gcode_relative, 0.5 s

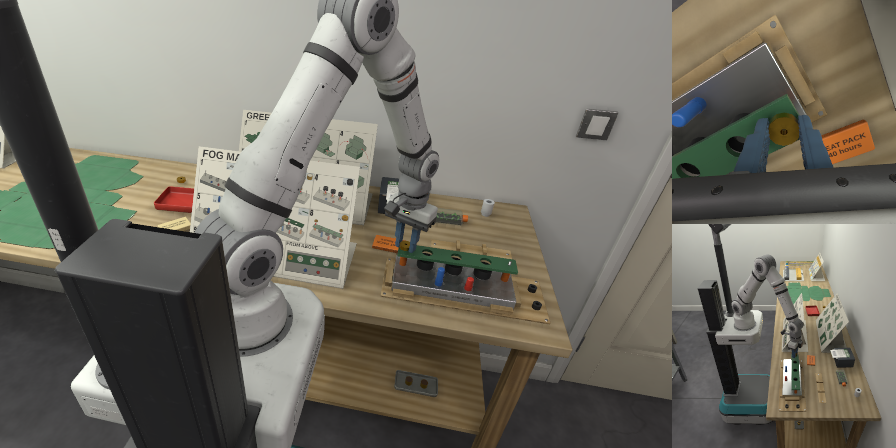R 420 -269 99, 0 0 -100, 42 91 0, 27. Base. Camera -433 -248 734, 81 15 -57, 20 -98 3

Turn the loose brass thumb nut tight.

G91 G1 X0.0 Y0.0 Z0.0 A0.0 B0.0 C-0.3 S42.0
